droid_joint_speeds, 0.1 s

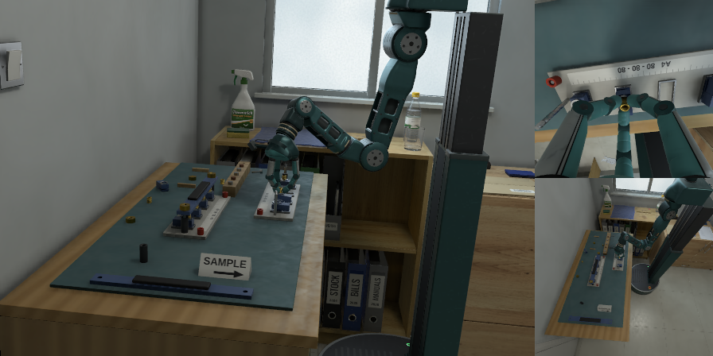R joints -13 6 123 24 -95 151, 412 121 917, 0 0 -100, -62 -78 0, 11, tips 0 -13 153, 12 7 153, -13 7 152. Torso joints 713. Base. Camera 302 1755 1409, 9 -96 -27, -99 -10 5

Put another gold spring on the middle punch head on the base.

[0.01, -0.03, -0.03, 0.00, 0.06, -0.03, 1.00, 0.000, 0.000, 0.000, 0.000, 0.000, 0.000, 0.000, 0.000, 0.000, 0.000, 0.000, 0.000, 0.00]
